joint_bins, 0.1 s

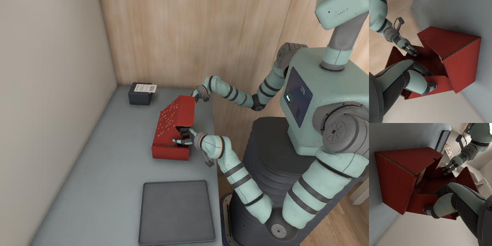R joints 10 15 -3 119 64 -62 -86, 509 -163 119, 94 -1 -34, 1 100 0, 1, tips 13 31 104, 18 45 106, 4 44 105. L joints 23 24 -34 116 28 -48 -48, 504 38 111, 94 -1 -34, 1 100 0, 0, tips 12 -34 103, 18 -44 104, 3 -44 103. Torso joints 290. Base. Camera 440 638 720, 3 -75 -66, -100 -6 2

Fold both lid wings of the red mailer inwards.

128 128 128 128 128 128 128 16 128 127 128 128 129 128 128 128 128 128 128 128 128 128 128 128 0 128 128 128 128 128 128 128 128 128 128 128 128 128
